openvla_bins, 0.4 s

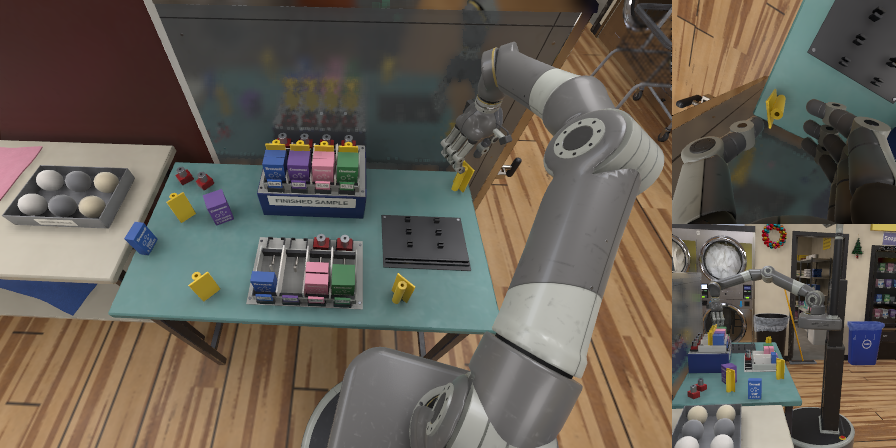R 388 -199 959, 6 54 84, -93 34 -16, 54, tips 0 -40 175, 30 37 178, 0 37 178, -30 37 178. Base. Head 15 56. Camera 1704, 0 -56 -83

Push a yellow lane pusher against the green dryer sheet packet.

139 128 143 128 120 118 90 128 128 128 128 128 128 128 128 128 128 128 128 128 128 128 128 128
